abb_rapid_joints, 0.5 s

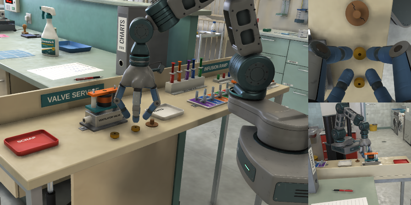R joints 63 -67 13 115 0 52 -87, 475 -127 58, 0 0 -100, -1 100 0, 38, tips 0 -29 157, 28 0 157, 0 28 157, -28 0 157. Torso joints 588. Base. Camera 437 852 439, -1 -94 -33, -100 -1 6
MoveAbsJ [63.2,-66.7,12.5,115.5,0.0,51.7,-86.8], vmax, fine, tool0;
g_MoveTo 37.7;
Set_thumb [0.0,-28.9,157.2];
Set_index [28.5,0.0,156.6];
Set_middle [0.0,27.8,156.7];
Set_ring [-28.1,0.0,156.6];
Set_torso [588.0];
Set_base [0.0,0.0,0.0];

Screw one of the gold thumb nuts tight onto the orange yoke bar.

MoveAbsJ [63.1,-66.6,15.6,117.3,-0.1,46.8,-86.7], vmax, fine, tool0;
g_MoveTo 40.4;
Set_thumb [0.0,-29.6,157.6];
Set_index [30.2,0.0,157.3];
Set_middle [0.0,29.7,157.4];
Set_ring [-29.9,0.0,157.3];
